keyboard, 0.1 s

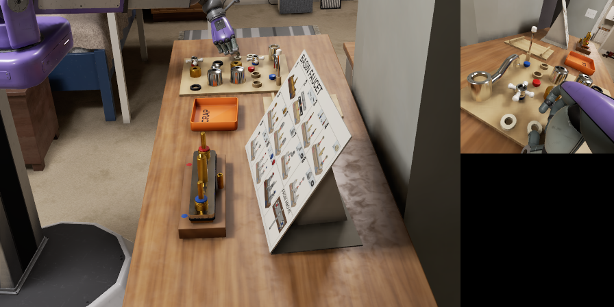R -4 797 1912, 37 93 3, 8 0 -100, 15, tips 17 24 104, 17 71 105, 6 36 87, -8 32 79, -18 32 71. Camera 824, -2 53 85, 100 4 0

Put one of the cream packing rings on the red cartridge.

> f7 w1 x1
